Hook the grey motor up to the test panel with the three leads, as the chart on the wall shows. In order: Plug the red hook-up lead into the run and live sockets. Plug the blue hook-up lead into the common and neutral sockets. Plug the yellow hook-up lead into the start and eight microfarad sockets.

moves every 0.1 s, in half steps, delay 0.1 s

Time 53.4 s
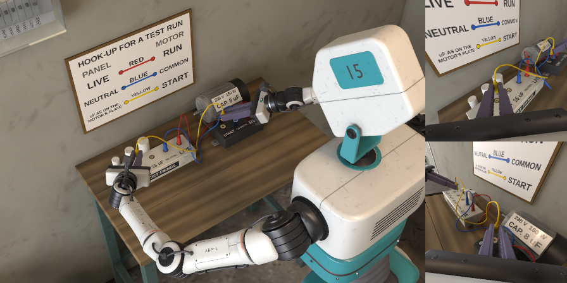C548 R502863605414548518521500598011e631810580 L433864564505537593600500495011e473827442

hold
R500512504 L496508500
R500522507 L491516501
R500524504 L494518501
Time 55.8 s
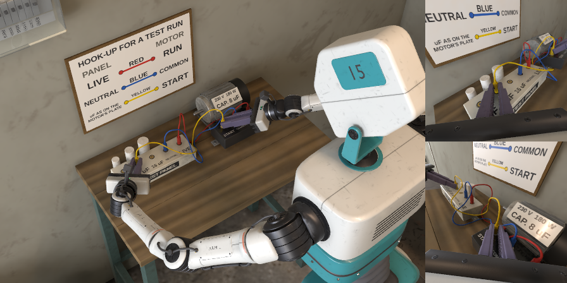C548 R502873605414548518521500598011e628813579 L431873564505537593600500495011e475830447

hold
hold
R503502501499500498500 L499502498499498498500
R501494502500500500500 L500494500500498500500
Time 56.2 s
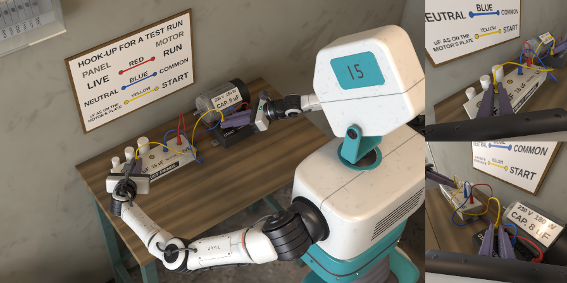C548 R502873605415549519521500598011e629814578 L431873564505538593600500495011e475830446

R501492502 L500492500
hold
hold
R502498499 L502498499500500500500
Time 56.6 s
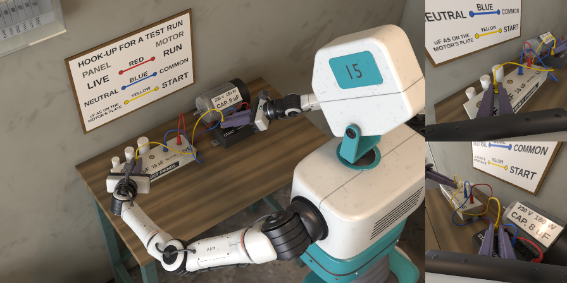C548 R502873605415549518521500598011e629814578 L431873564504538592600500495011e475830445

hold
R502498499500500500500
hold
R502498499500500500513 L502498499500500500513
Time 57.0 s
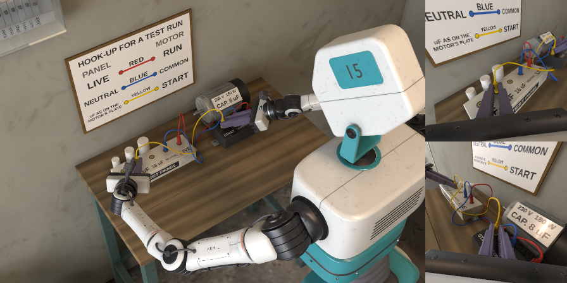C548 R502873605415549518521500598011e629814578 L431873564504539592600500495011e475829445

hold
hold
hold
hold
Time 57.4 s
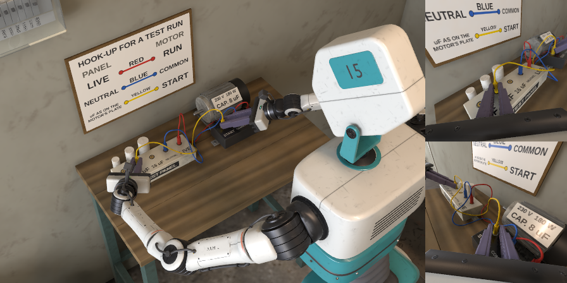C548 R502872605415549519521500598024e629814578 L432872564504539592600500495024e475829445

hold
R504500500 L500500496502500499500
R513490499 L498492485
R526480496499500503500 L497482473503502501500
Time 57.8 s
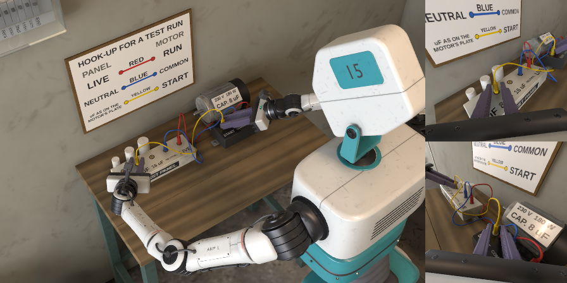C548 R503872605415549519521500598024e630813578 L432872563504538592600500495024e475830443

R537470491 L497474462
R546460490500500500500 L496468453500500500500
R549450488 L497458446
R551444487 L497452443
